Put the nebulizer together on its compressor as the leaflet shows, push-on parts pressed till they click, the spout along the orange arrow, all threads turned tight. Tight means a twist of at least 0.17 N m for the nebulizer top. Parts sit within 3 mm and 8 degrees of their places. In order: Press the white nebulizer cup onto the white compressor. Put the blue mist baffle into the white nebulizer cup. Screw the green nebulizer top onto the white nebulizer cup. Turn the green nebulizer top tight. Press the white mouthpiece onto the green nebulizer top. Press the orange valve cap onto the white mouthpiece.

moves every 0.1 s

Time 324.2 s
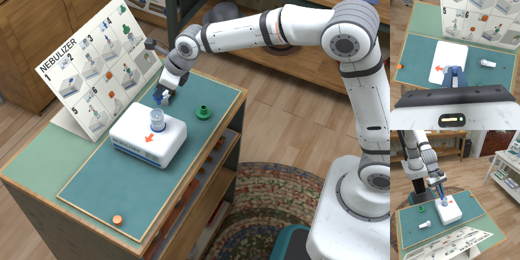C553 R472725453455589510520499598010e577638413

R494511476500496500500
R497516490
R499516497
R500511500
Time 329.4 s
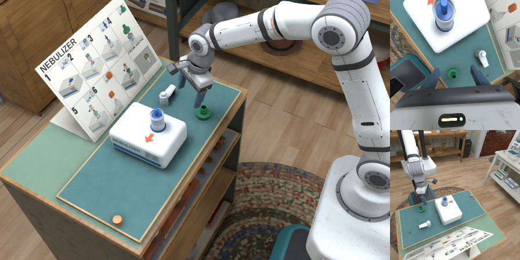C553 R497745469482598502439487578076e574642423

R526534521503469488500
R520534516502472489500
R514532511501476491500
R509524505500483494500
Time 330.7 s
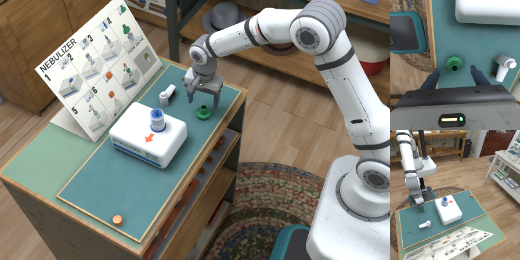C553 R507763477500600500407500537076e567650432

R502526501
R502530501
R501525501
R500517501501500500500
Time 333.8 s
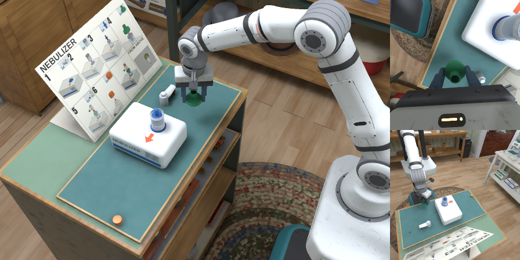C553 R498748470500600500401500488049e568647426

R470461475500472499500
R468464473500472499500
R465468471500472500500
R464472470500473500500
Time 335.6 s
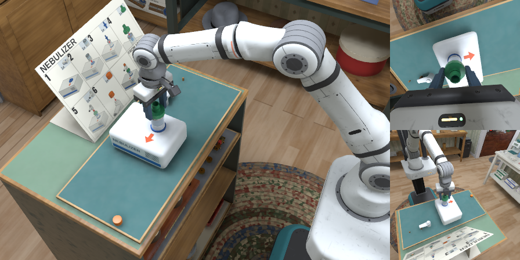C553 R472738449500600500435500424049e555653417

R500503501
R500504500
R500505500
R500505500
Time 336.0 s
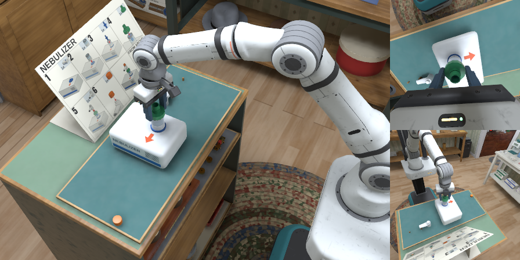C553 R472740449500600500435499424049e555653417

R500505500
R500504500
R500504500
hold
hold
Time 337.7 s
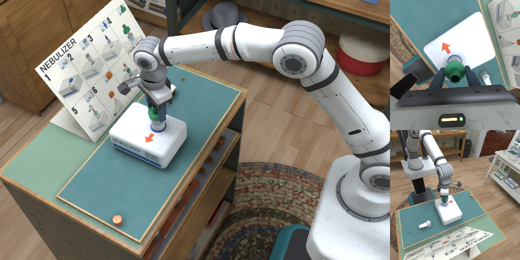C553 R473740449500600500447500585049e555653417

R499504500499523501500
R499504501499509500500
hold
hold
R500502500500500500500
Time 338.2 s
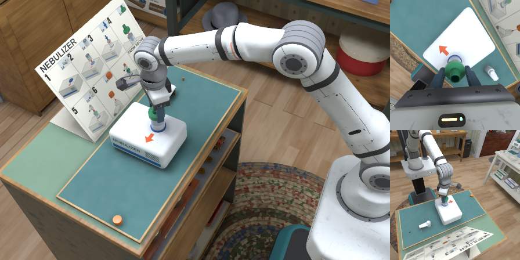C553 R473740449500600500459500591049e555653417

hold
hold
hold
R500501500
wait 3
R500501500500500500510
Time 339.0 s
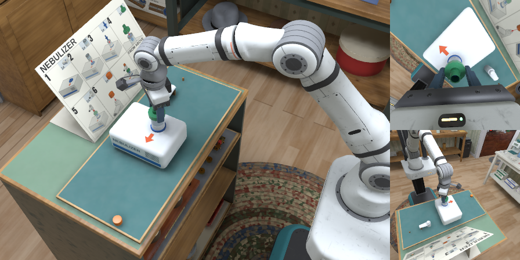C553 R473740449500600500459500591049e555653417

R500501500500500500509
hold
hold
hold
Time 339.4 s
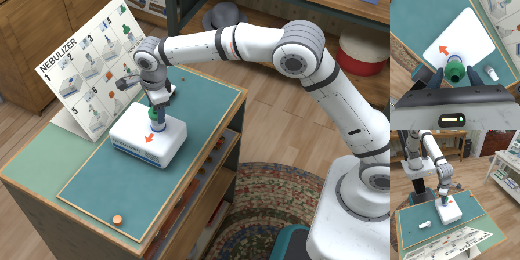C553 R472740449500600500459500591058e555653417

R500502500500491500500
R500503500500476500500
R500503500500461500500
R500502500501452500500
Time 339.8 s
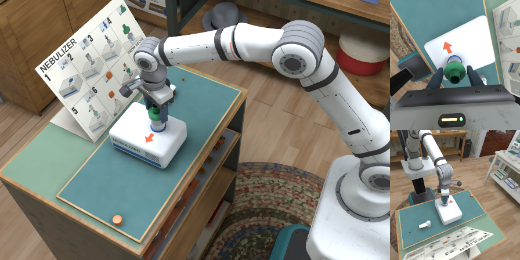C553 R472741449500600500426500568058e555653417

R500501500501447500500
R500501500501446500500
R500501500501446500500
R501501500501446500500
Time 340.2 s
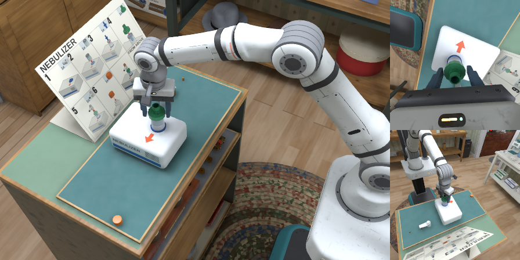C553 R472741449499600500400499496058e555653417

R501500500501446500500
R500500500501446500500
R500501500501446500500
R500501499501445500500
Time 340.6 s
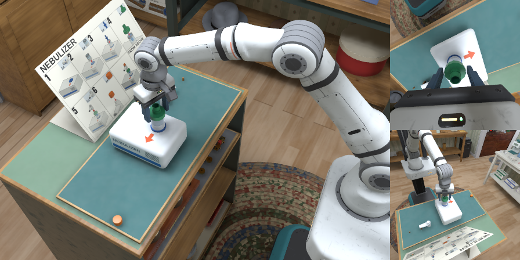C553 R472741449499600500432499427058e555653417

R501501500501445500500
R500500500502446500500
R500501500502446500500
R500501499501446499500
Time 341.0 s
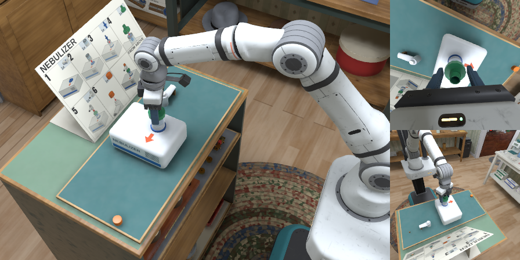C553 R472741449499600500504500400058e555653417

R501501500501446499500
R500501500501446500500
R500500500501446500500
R500500500501446500500
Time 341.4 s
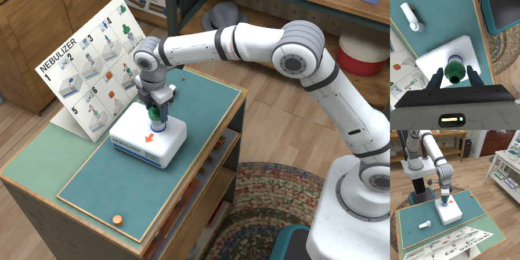C553 R472741449500600500574500432058e555653417

R500501500501446500500
R501501500501446500500
R501500500501445500500
R500500500501445500500
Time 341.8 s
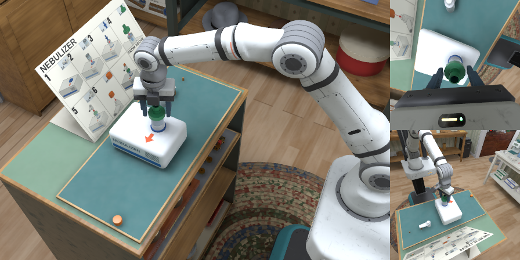C553 R472740449500600500600500505058e555653417

R500501499501446500500
R500501499501446500500
R500501500501450500500
R500501500501456500500
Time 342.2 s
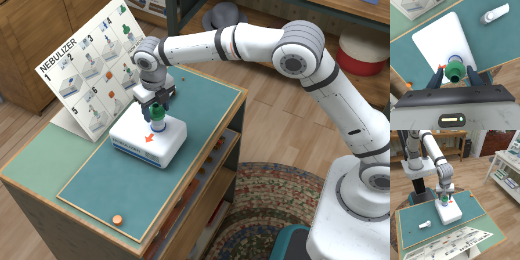C553 R472740449500600500570500571058e555653417

R500501500500470500500
R501500500500487500500
R501501500
R500501500500500500460
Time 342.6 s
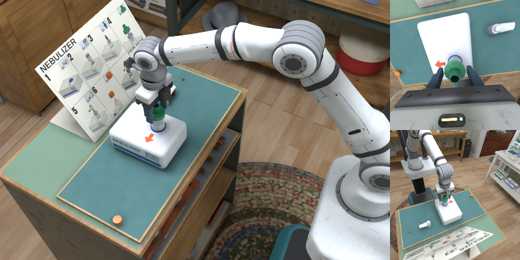C553 R473740449500600500555500583058e555653417

R500501500500500500460
R500501500500500500460
R500501499500500501460
R500501499500500500490
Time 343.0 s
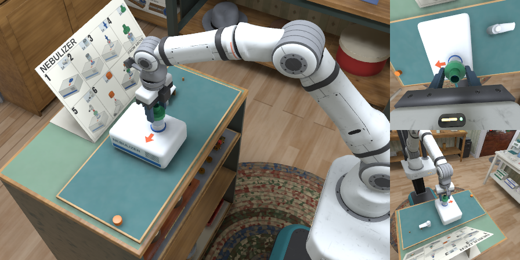C553 R472740449499600500555500583049e555653417

R500501499500510500490
R500501499499525500490
R500501500499539500500
R500501499499549500500
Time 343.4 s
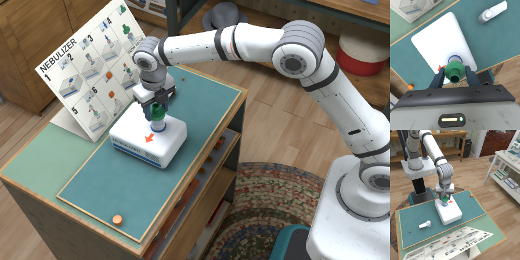C553 R472740449500600500584500555049e555653417

R500501499499554501500
R500501499498555501500
R500501499498555501500
R500501499498556501500
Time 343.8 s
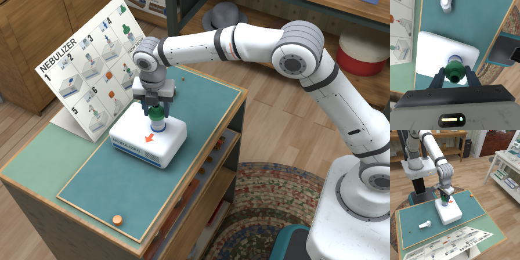C553 R472740449500600500599500488049e555653417

R500501499499556501500
R500501500499555501500
R500501500499555502500
R500501499499555502500
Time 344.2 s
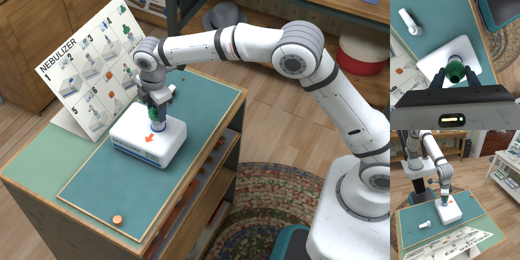C553 R472741449500600500552500415049e555654417

R500501500499555501500
R500501499499555501500
R500501499499556501500
R500501499498556501500
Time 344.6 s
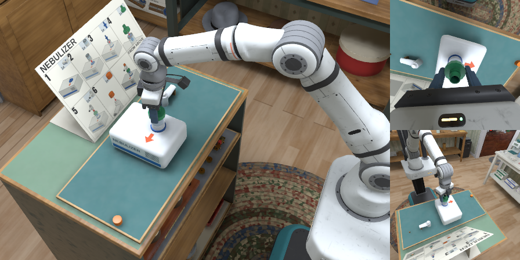C553 R472741449500600501475501403049e555653417

R500501499498555500500
R500501499498555501500
R500501499498555501500
R500501499498555501500
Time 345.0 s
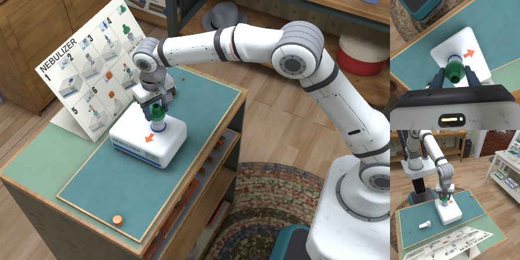C553 R472741449501600501413501450049e555654417

R500501499497556502500
R500501499498556502500
R500501499498555502500
R500501499499555503500
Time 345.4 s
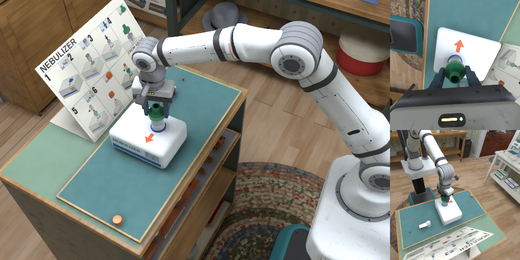C553 R472741449501600500404501528049e554654417

R500501499499555503500
R500501499499555502500
R500501499499556502500
R500501499500556502500
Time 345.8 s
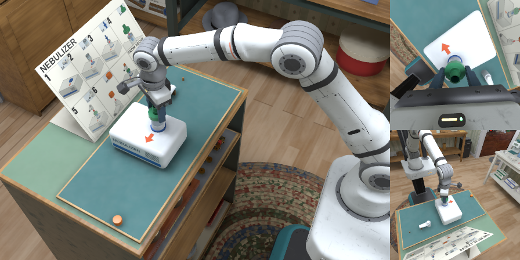C553 R472741449500600499454501589049e554654417

R500501499500551501500
R500501499500544501500
R500501499500531501500
hold
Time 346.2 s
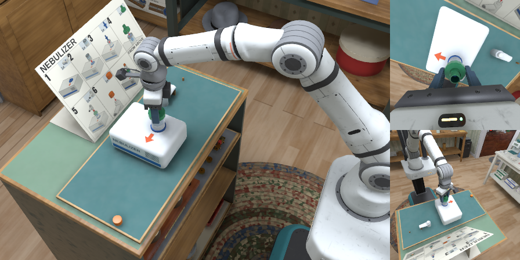C553 R472741449500600500507500600049e555653417

hold
R500501499500500500510
R500501499500500500509
hold
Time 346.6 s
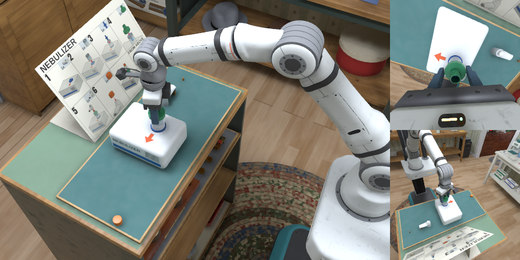C553 R472741449500600500507500600057e555654417

hold
hold
R500500501500490501500
R500500501500475500500
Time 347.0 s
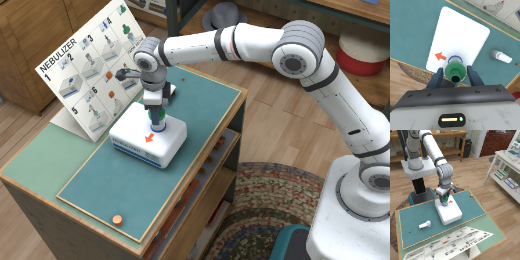C553 R472741449499600500497500600058e555653417

R501501500501461500500
R501502500501451500500
R500501500501446500500
R500500500501445500500
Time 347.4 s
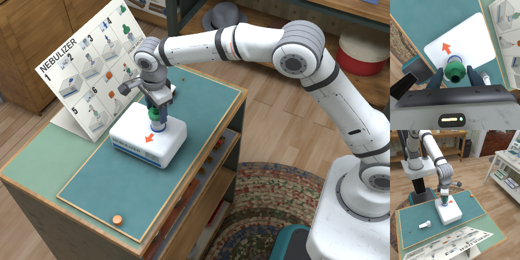C553 R472741449499600500433500574058e555653417

R500501500501445500500
R501501500501445500500
R501501500501445500500
R500501500501445500500
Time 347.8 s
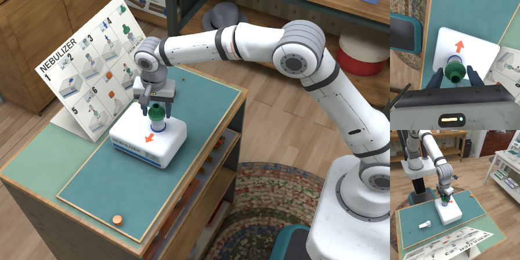C553 R472741449499600500400499503058e555653417

R500501500501445500500
R500501500501445500500
R500501500501445500500
R500501500501445500500
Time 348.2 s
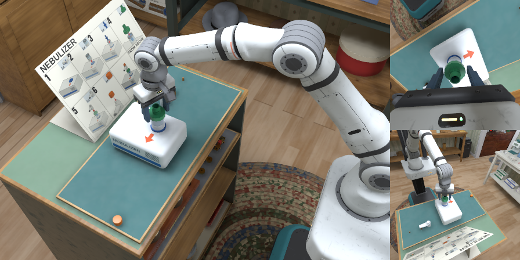C553 R472741449499600499428499431058e555653417

R500501500502444500500
R501501500502444500500
R501501499501445499500
R500501500501445499500
